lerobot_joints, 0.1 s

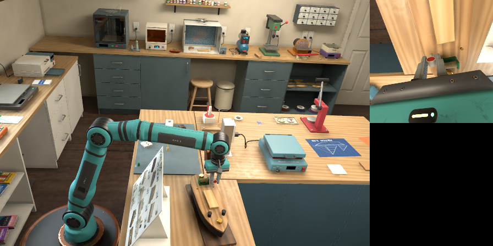R joints 9 13 80 0 86 -109, 786 -108 134, 0 0 -100, -98 -19 0, 21. Base. Camera 537 -1240 1127, 6 86 -51, 100 -4 6
{"j1.pos": 8.5, "j2.pos": 13.1, "j3.pos": 80.2, "j4.pos": 0.0, "j5.pos": 86.3, "j6.pos": -109.4, "grip.pos": 19, "forward.pos": 0.0, "left.pos": 0.0, "turn_left.pos": 0.0}

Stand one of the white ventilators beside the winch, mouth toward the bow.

{"j1.pos": 8.5, "j2.pos": 13.0, "j3.pos": 81.1, "j4.pos": 0.1, "j5.pos": 85.3, "j6.pos": -109.6, "grip.pos": 15, "forward.pos": 0.0, "left.pos": 0.2, "turn_left.pos": 0.0}
